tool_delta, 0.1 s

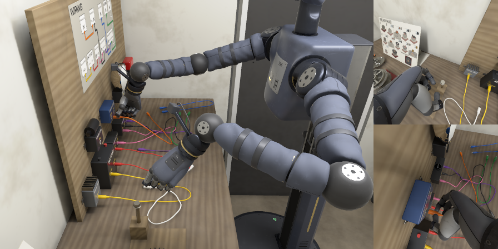R -267 592 1039, -48 73 -49, 6 58 81, 1, tips 17 35 106, 19 56 108, 6 45 62, -10 43 56, -22 42 51. L -75 549 642, -27 85 46, 68 -17 72, 11, tips 18 -29 106, 18 -65 108, 6 -43 74, -10 -40 66, -21 -39 60. Base. Camera 781, 1 51 86, 100 -1 0

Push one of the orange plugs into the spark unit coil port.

R501500501500500500499t502511495i502489494m500500500r500500500l500500500 L500499500500500500501t500500500i500500500m500500500r500500500l500500500 B500500500
